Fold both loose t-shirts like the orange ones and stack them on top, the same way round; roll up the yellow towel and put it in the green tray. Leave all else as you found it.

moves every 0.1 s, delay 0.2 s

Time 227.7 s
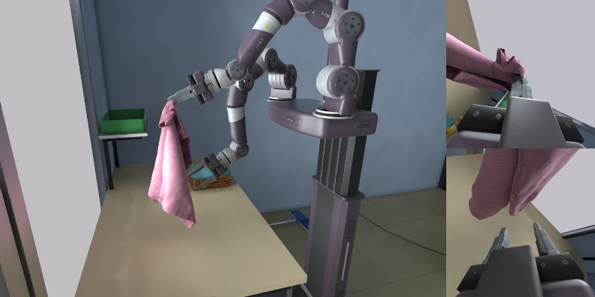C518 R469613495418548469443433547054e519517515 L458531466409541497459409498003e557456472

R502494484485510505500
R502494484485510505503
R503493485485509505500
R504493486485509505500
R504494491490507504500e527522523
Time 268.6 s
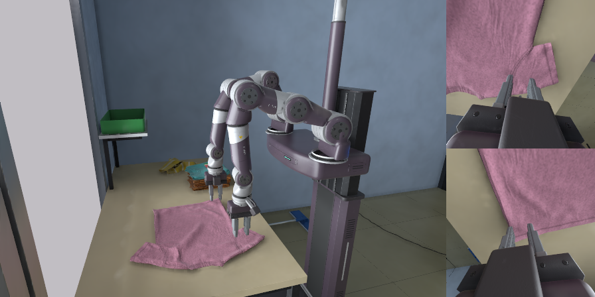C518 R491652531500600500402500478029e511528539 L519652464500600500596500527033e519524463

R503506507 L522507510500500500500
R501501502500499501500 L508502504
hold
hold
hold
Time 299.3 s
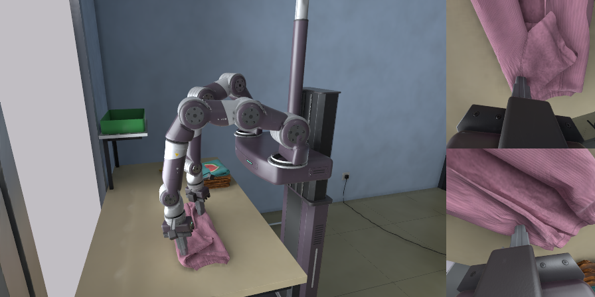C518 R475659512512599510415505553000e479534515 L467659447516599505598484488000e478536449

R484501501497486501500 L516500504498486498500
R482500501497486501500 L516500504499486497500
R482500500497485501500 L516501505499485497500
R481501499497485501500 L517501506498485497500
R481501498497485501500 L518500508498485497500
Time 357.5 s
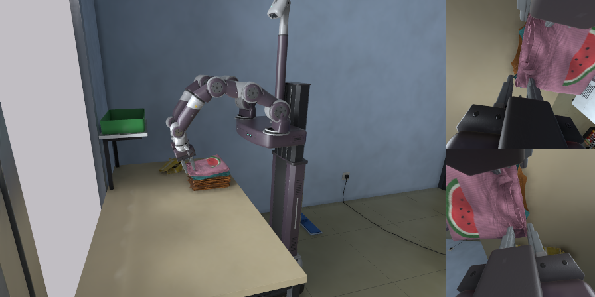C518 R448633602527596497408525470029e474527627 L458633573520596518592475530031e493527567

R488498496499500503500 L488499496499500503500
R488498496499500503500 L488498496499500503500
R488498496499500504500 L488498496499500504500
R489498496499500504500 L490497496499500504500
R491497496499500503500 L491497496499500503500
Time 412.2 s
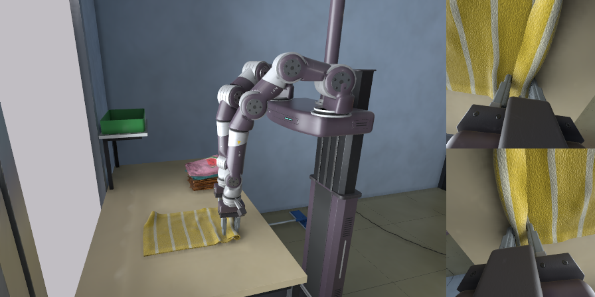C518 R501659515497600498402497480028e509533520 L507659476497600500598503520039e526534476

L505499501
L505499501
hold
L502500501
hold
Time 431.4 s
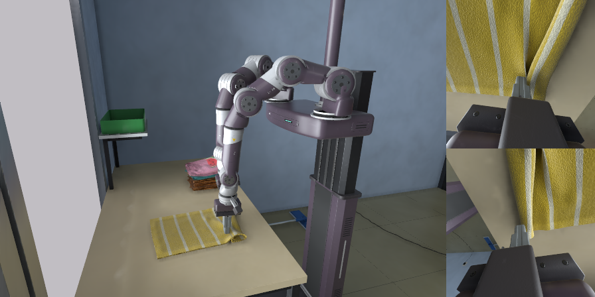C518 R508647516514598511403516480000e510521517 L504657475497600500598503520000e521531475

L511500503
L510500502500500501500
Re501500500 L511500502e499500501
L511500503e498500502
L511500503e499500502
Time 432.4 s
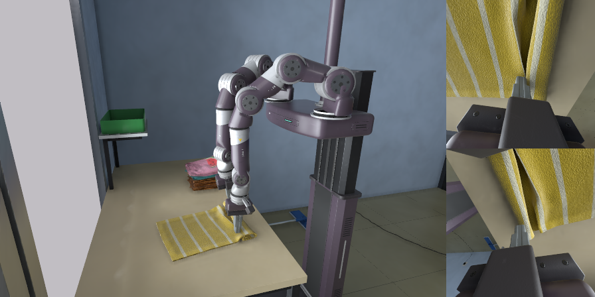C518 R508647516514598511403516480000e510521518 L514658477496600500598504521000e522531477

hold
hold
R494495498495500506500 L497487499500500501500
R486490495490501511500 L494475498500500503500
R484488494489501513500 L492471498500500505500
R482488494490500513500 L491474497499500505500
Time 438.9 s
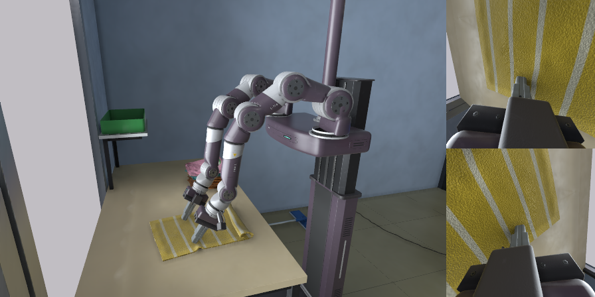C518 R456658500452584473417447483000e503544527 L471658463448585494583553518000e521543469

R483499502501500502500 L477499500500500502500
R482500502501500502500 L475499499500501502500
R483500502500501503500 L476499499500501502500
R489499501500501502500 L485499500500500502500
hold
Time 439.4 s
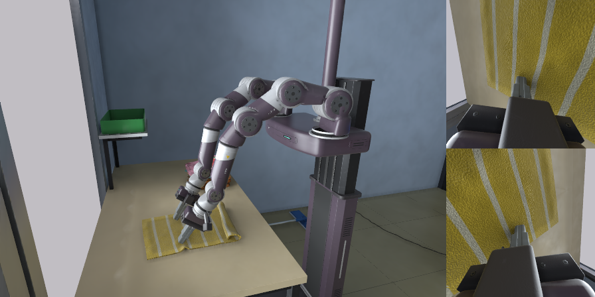C518 R447658501449582475419445483000e502547529 L459658462445583493582555517000e520547469

L500499500
hold
hold
R501500501 L503490501501500497500
L506481502501500495500
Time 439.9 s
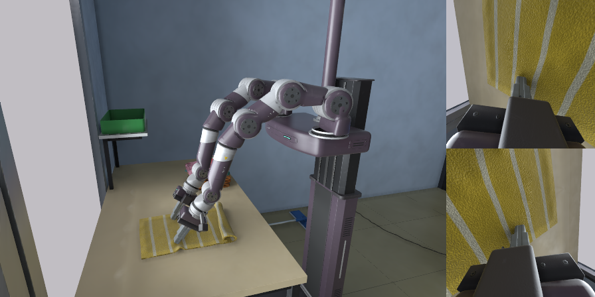C518 R446658501448582475419444483000e501548530 L457658462444583493581556517000e520549469

L509480502501500494500
L512486503501500492500
L517492504502500490500
L522497506502500489500
L528499507502499488500
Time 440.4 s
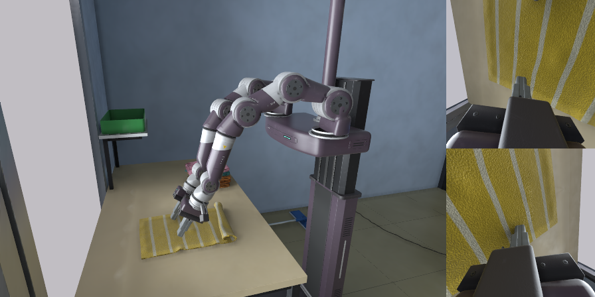C518 R446658501448582475419444483000e501548530 L461651463453588495587547518000e519539469

L534499508502499487500
L537499509502500487500e507491503
L536500509502500487500e510495503
L532499508501500488500
L527500506501500489500
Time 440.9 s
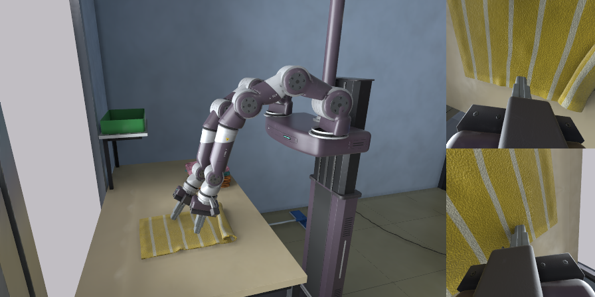C518 R446658501448582475419444483000e501548530 L477651467474596498594526520000e520532470

L521503505501500491500
L515507504501499492500
L512511503501499493500
L510512502500500494500
L510511502500500496500
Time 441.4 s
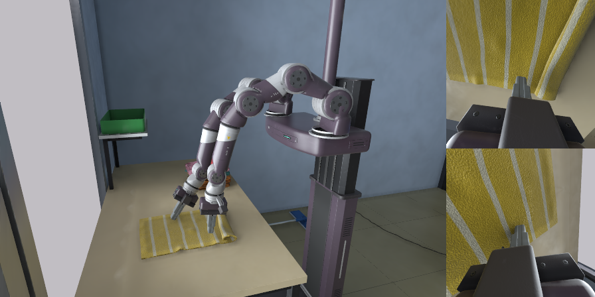C518 R446658501448582475419444483000e501548530 L489653469491600499597509521000e521531472

L510509503500500498500
L510504503
L511501503
L511499502
L511499502
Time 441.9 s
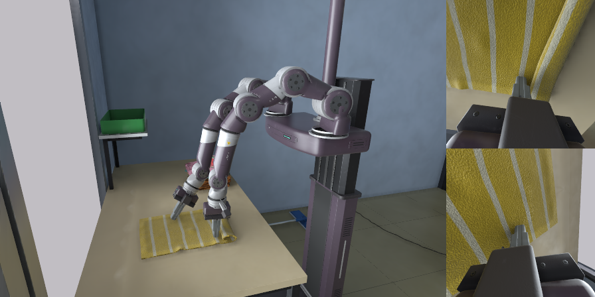C518 R446658501448582475419444483000e501548530 L494658470496600499598504521000e521536472

L510499503
L512500503
L511500502
L511499502
L507499502
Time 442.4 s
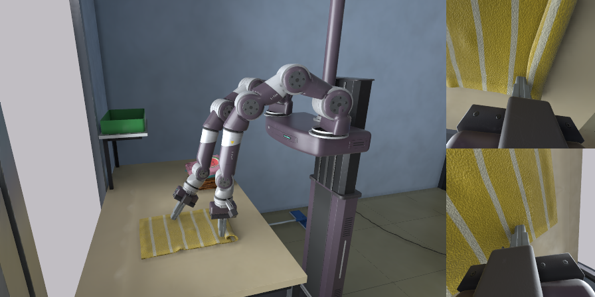C518 R446658501448582475419444483000e501548530 L499658472496600499598504521000e522534473

hold
hold
R502493501500500499500 L503499501
R504486501501500497500 L505499501
R507483501501500496500 L505499501
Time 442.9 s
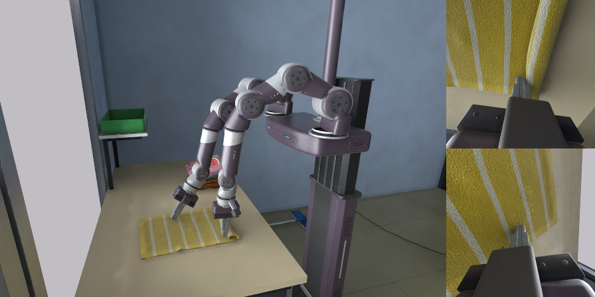C518 R446658501448582475419444483000e501548530 L501658472496600499598504521000e523533473

R511485502501500494500 L503499501
R518487505502500492500 L501495501
R524488507503500491500 L499490501
R532490508504501489500 L497486501
R538492510505501488500 L497485501
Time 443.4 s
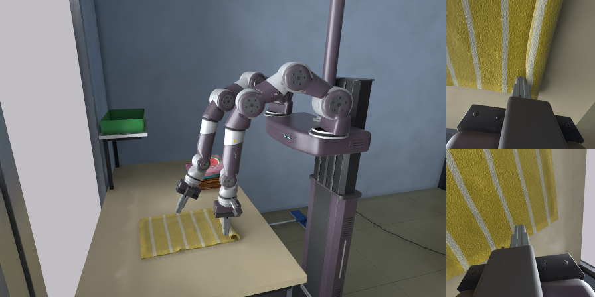C518 R452651503457588477413453482000e500537529 L503657472496600499598504521000e523532474

R539494511505501488500 L501487502500500499500
R539497511505501488500 L505490504500500498500
R540498510506501488500 L509492505500500498500
R540499511507500488500 L511493506501500497500
R538499510507500489500 L512494506501500497500
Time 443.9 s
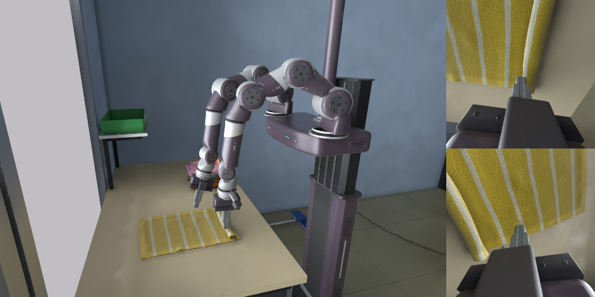C518 R472648508477596485405474481000e503526527 L503650474497600499598503521000e523526474

R536499509506500490500 L511496506500500497500
R532500507506500491500 L511499506500500497500
R528501506506500492500 L510500505500500497500
R526502506505501493500 L509501505
R524503506505500494500 L509502505500500498500
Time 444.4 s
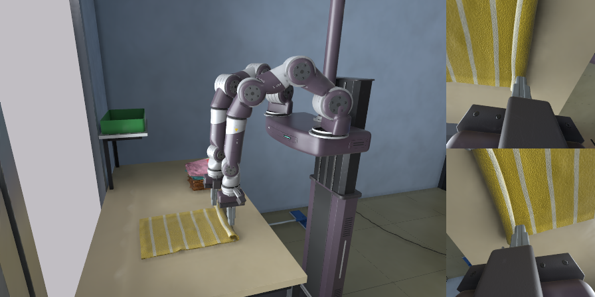C518 R491648512495600496402494479000e506522523 L509648476503600500598497521000e524524476

R522505506505500494500 L509503504500500497500
R518505505504500495500 L509504504
R511503503 L506503503500500499500
R504501501501500499500
hold
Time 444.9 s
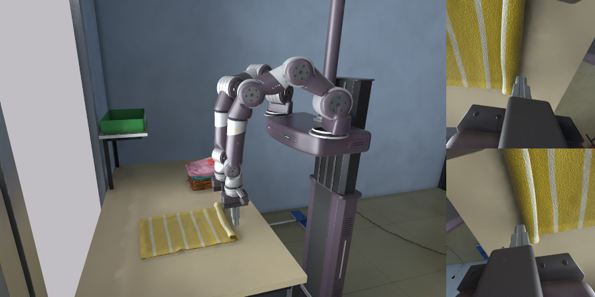C518 R502650515505600504402506480000e509524520 L513650479507600500598493521000e524525478

hold
hold
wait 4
R499505501499499501500 L500505501500499501500
R498510502499498501500 L498510502500498501500
R498511501499497501500 L497511501500497501500
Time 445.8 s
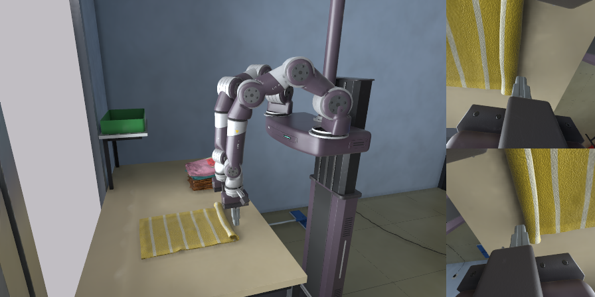C518 R502651515506600505402507480000e509525519 L513650479507600500598493521000e524525478

R497509500499497501500 L496509500500497501500
R494507498499497501500 L494506499499497501500
R492505498500497500500 L492504498
R491502497 L491502497500499500500
R492500498 L491500497
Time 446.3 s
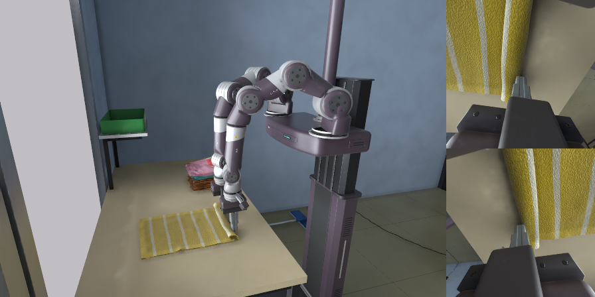C518 R500656515504600503403505475000e508530520 L511656479506600500596495526000e523531479

R491498497 L491499497
R491498498 L491499498
R491499498 L491498498
R491499498 L491498497
R492499498 L492499497
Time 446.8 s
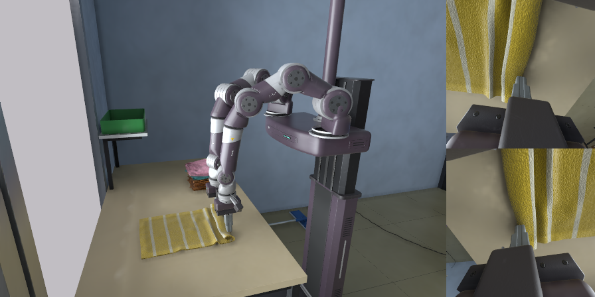C518 R495656513504600504404505473000e506531521 L506656477506600500596494527000e522532477

R492498497499500501500 L492499498
R492498497 L492498498
R492499498 L493499498
R493499498 L493499498
R493499498 L493499498
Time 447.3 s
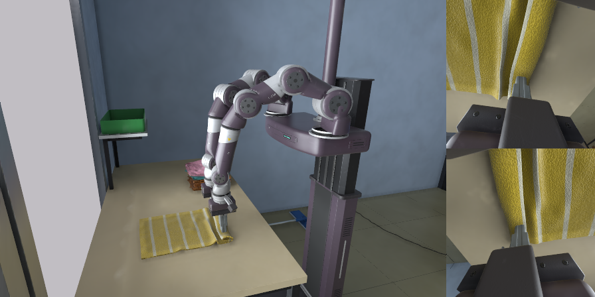C518 R489656512504600503404505473000e505532522 L500656476506600500596494527000e521533476

L495499499
L499499500
hold
hold
R503494501499500501522 L502494501500500502522
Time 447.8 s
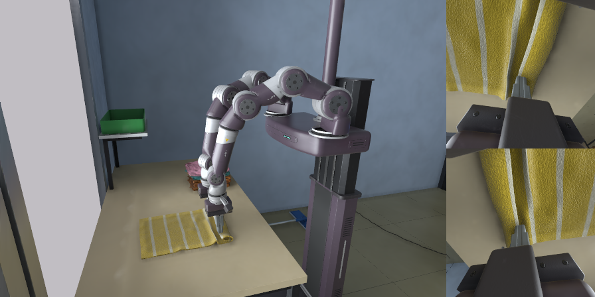C518 R487656511504600503404505473000e504533523 L497656475506600500596494527000e520534476

R505489502498500502540 L503489501500500504540
R508490502497500504540 L505490501500500505527
R509494503497500505532 L507494502500500506520
R509500503496500506500 L508499503500500507500
R510505502495500506500 L508504503500500508500
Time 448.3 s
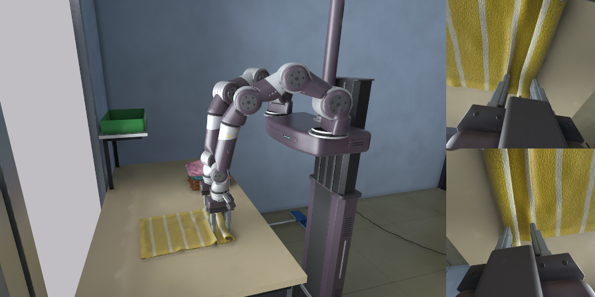C518 R488653511500600500404500473040e505529523 L498653475501600500596499527046e521530476

R507509502496500504500 L506509502500500505500
R504510502499500502500e498510497 L504511501
R502510501 L502510501
R501508500500500501497 L501508501500500501497
R503504501 L503504501
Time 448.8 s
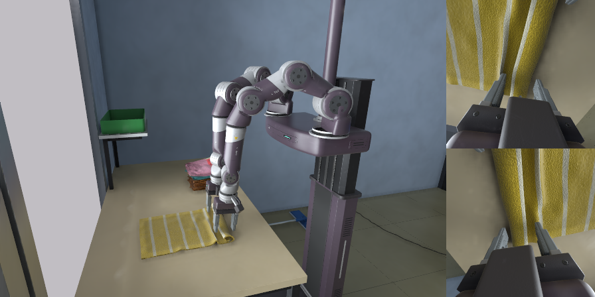C518 R492657513492600494404491474060e506531522 L502657476491600500596508527060e523533476

R506501502 L506501502500500501497
R508499502 L508499502e514502502
R509499503499500501500 L509499503500500501497e515502502
R509499503499500501497 L510498503e511500502
R509499503 L509498503500500501497e509500502
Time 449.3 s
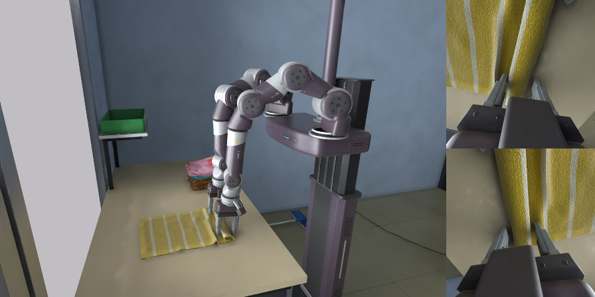C518 R494659513491599494404490473057e507532521 L504659477490599500596510527051e527534477

R508499503500500500497 L507499502e508500501
R506498502 L505498502500500500497e506500501
R505498501499500500497 L505498502
R505497501 L505497502500500500497
R504497502500500500497 L505498502
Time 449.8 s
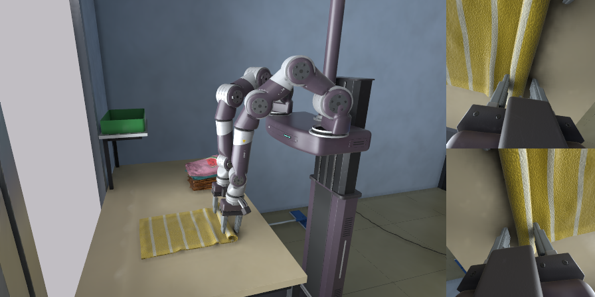C518 R498658514491599493404489474051e508532521 L507658478489599500596511527045e531534477

R503498501 L503498501500500500497
R502499500500500500497
L501499500500500500497
R501499501500500500497
L501499501500500500497
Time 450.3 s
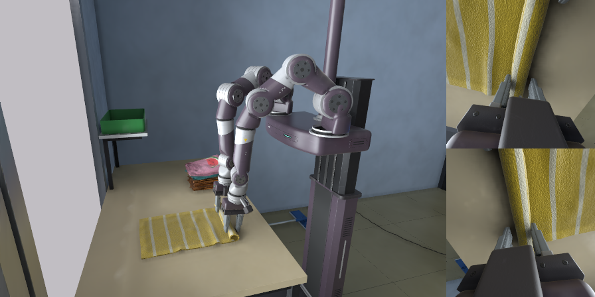C518 R499658514491599493404489474042e508531521 L509657478489599500596511527039e531533478

R504498502501500499497 L504498502500500499500
R508498502 L508498503500500498497
R512497503502500497497 L512497504500500497500
R514496504503500496500 L514496504500500495497
R512496504504500495497 L512497504500500494500
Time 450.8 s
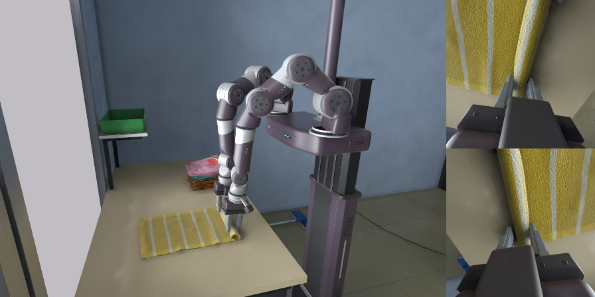C518 R501657515492600494404491474033e509530520 L511657479491600500596508527030e532532478

R510497504505500494500 L509498503500500493497
R505498502506500493497 L505498502499500491500
R501499500507500492500e492501493 L501498500499500490497
R499499500508499491497 L500498499500500488500
R499499501509499489500 L500499500500500486497e470503500
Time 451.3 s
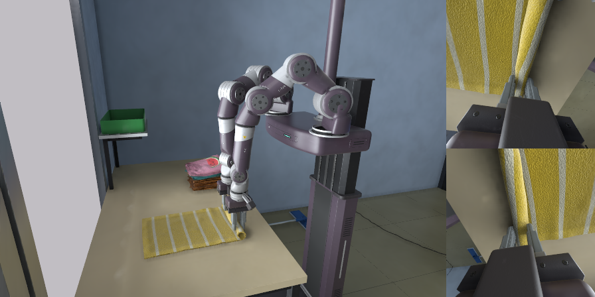C518 R506656516502600502404502473027e509529519 L515656480502600500596498527024e530531480

R499498500508500487497 L499499500501500485500e448500498
R498499500505500487500 L500499500503500486497
R498499500502501487497 L498498500506500487500
R499500500500501487500 L496499500507499488497
R499500499500501487497 L497500499506499489500
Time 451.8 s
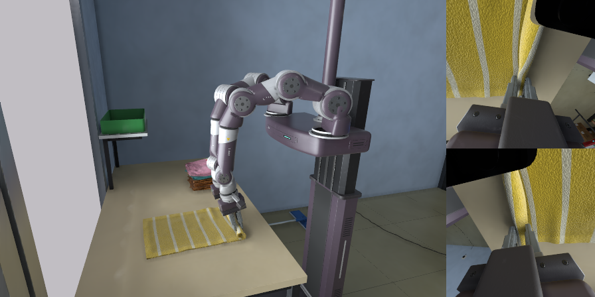C518 R505656516523596515407526474021e505533518 L515656480527596501593474526016e516533479

R497500499500502487500 L497500499506499490497
R496501499501502487497 L496501499506499489500
R496502499501501488500 L495502499505499489500
R498502500501501493497
L500500500501500498500
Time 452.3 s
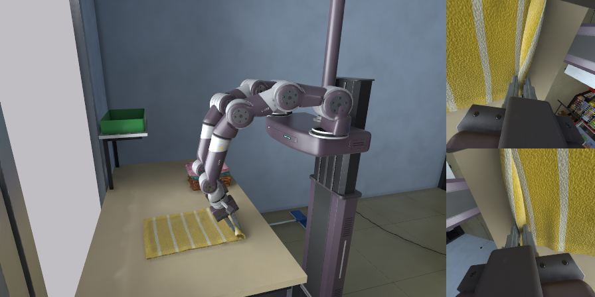C518 R503656515548586515417551477012e501545524 L513656479549586513583449523013e515546473

R502500501500500500497 L501499500500500500500
hold
R501499501 L501499500500500500496
R497492500499500502500 L498492499499500502500
R494481498498500506500 L494481498498500506500
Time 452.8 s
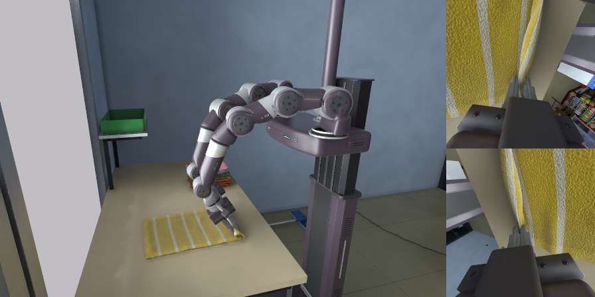C518 R503656515552584515419554477005e500547525 L512656479552584515581446523013e515547472

R491474497499500508500 L491474498497500507500
R490471497500499508500 L491472498496501507500
R488471497500498509500 L489471497496501508500
R487470496500498509500 L487470496496501508500
R486469495500499509500 L487469496496501508497
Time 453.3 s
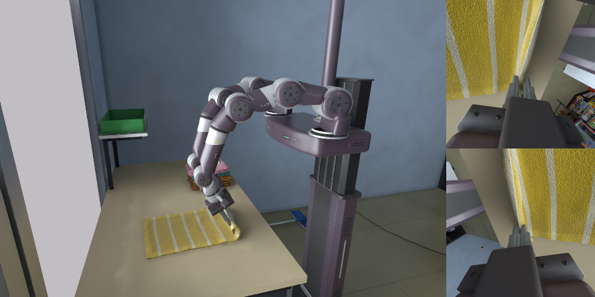C518 R498645514542590513413544476004e500529523 L508645478542590510587456524012e514529473

R485468495500499510500 L485468495495501508500
R484467494499499511500 L483466494495501509497
R483466492499499511500 L482465493495500510500
R481464490498500511500 L481464491497500511500
R480464489495500511500 L480464489499500511500
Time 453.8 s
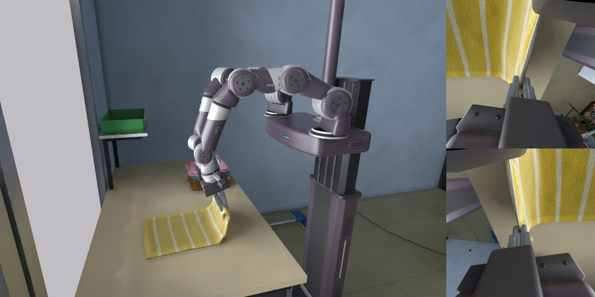C518 R489628511523596513407526474004e504510523 L499628475527596502593474526011e518510475

R480464489493500510500 L480464488499499511500
R480464489493501510500 L480464488499499512500
R481465488493501509500 L480464488499500511500
R481464487493500509500 L480463487499500511500
R482463484493500510500 L481463484498500511500
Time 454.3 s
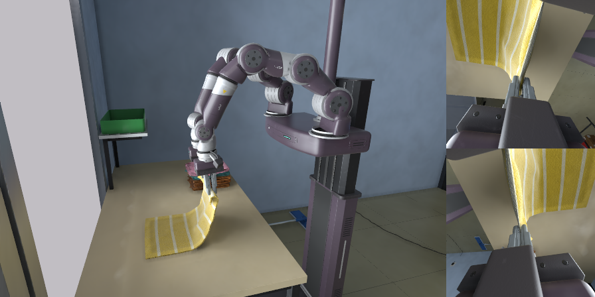C518 R479611506506600504404507473004e509497526 L489611470507600501596493527011e524496472

R481461480493500510500 L481461481498500511500
R483460476493499510500 L483459476498500511500
R484460473493499510500 L483459472497500511500
R487466472493499508500 L487466471497500509500
R491475473494499505500 L492476473497500506500
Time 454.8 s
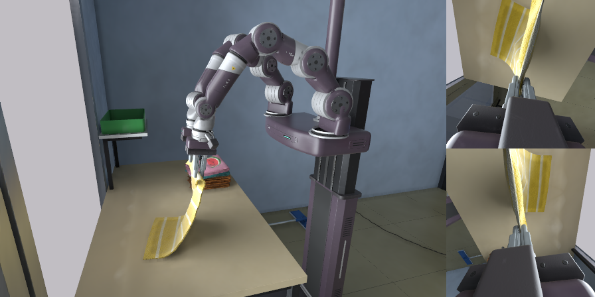C518 R468591496488599492405486474004e515484530 L478591460486599498595514527011e533482468

R496486476496499503500 L497486476
R501495479 L501494479498500501500
R504499481 L503498481
R504499482498500500500 L504499482498499500500
R505499482 L505499482
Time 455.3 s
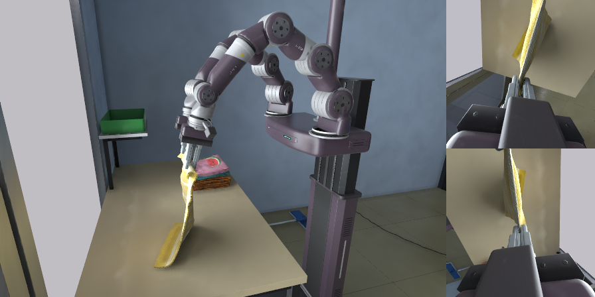C518 R464580482480597484407476474004e519482527 L474580446477597495594524526011e538478462

R505499483 L506499483
R504499489 L505499488499500500500
R502499496
R501499501499500500500
hold
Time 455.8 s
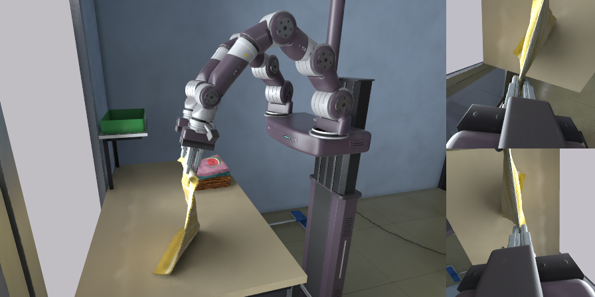C518 R466580473480596482407476474004e520485523 L476580436477597493593524526011e539478458

R501499502
hold
hold
L501498501
R501498502
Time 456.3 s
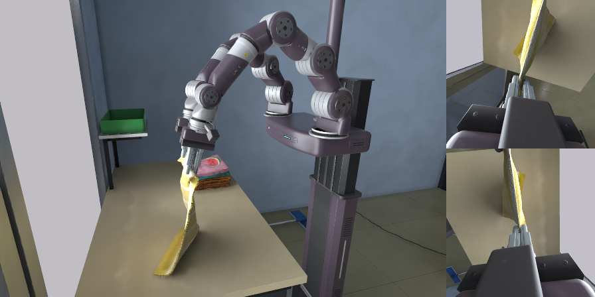C518 R466580473480596482406476474004e520485523 L476580436477597492593524526011e539478458

hold
R501499502
hold
hold
hold
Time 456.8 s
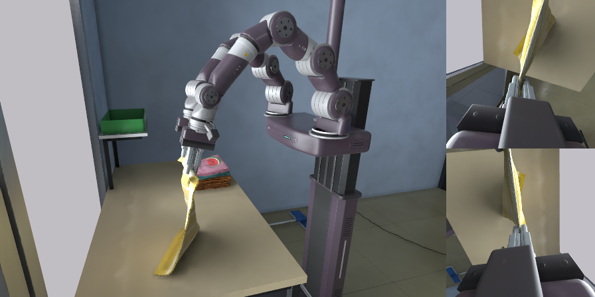C518 R466579473480596482406476474004e520485523 L476579436477597492593524526011e539478458

hold
hold
hold
hold
hold
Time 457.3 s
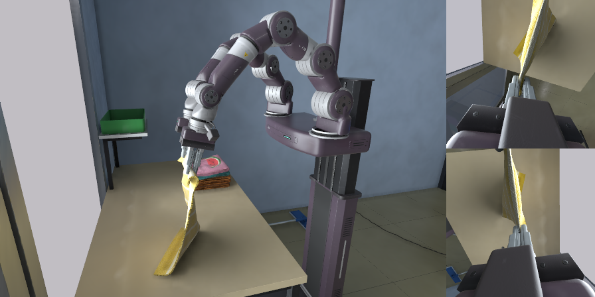C518 R466580473480596482406476474004e520485523 L476579436477597492593524526011e539478458

hold
hold
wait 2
R498482500498500502500 L498482500499500502500
R495466499497499504500 L495466499498500503500
R493462500497499504500 L493462499498500504500
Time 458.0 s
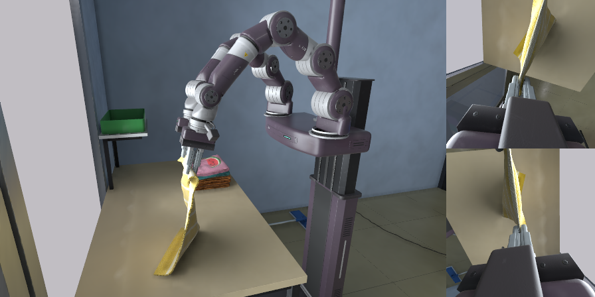C518 R466579473480596481407475474004e520485523 L476579436477597492593524526011e539478458

R491467499497500504500 L491466499499500504500
R487474497497500504500 L488474498499500504500
R485482496497499504500 L485482496498500505500
R484490496497499505500 L483490495498500505500
R483495496497500505500 L482494495498500506500
